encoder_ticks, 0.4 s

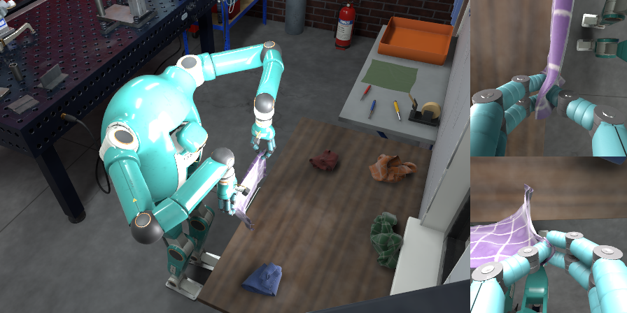R joints 71 60 -52 122 85 -99 166, 381 -171 975, 6 0 -100, 0 -100 0, 0, tips 0 -6 142, 12 6 145, -12 5 144. L joints 90 59 -74 119 -85 81 -102, 380 118 976, 0 -8 -100, -100 1 0, 0, tips 0 5 142, 12 -8 145, -12 -8 145. Torso joints 486. Base. Camera 806 -933 2078, -33 63 -70, 91 42 -4
2860,2725,1455,3442,3016,922,3931,0,0,-6,142,12,6,145,-12,5,144,3074,2725,1201,3397,1086,2965,882,0,0,5,142,12,-8,145,-12,-8,145,486,0,0,2048

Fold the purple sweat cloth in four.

2820,2765,1464,3523,3027,931,3976,0,0,10,133,12,-8,138,-12,-8,137,3084,2700,1180,3473,1059,2972,984,0,0,-10,133,12,7,138,-12,7,138,485,0,0,2048
